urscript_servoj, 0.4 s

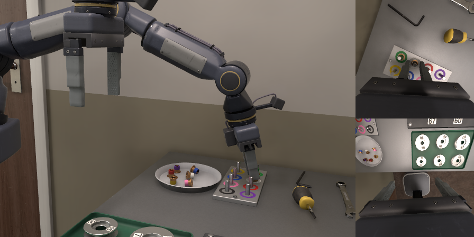R joints -24 40 11 80 -25 73 43, 483 -5 237, 0 0 -100, 0 -100 0, 110. L joints 4 71 -7 41 -20 52 19, 724 274 31, 25 7 -96, 28 -96 0, 26. Torso joints 529. Camera 761 -518 327, -26 94 -22, 96 27 3
servoj([-0.4142, 0.7017, 0.1842, 1.4018, -0.4331, 1.2732, 0.7429]) # right
rq_move(0) # right
servoj([0.0657, 1.2468, -0.1156, 0.7187, -0.3563, 0.8989, 0.3328]) # left
rq_move(195) # left
set_torso([0.529])

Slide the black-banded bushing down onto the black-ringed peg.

servoj([0.0667, 1.2492, -0.1147, 0.7134, -0.3555, 0.9028, 0.3309]) # left
rq_move(248) # left
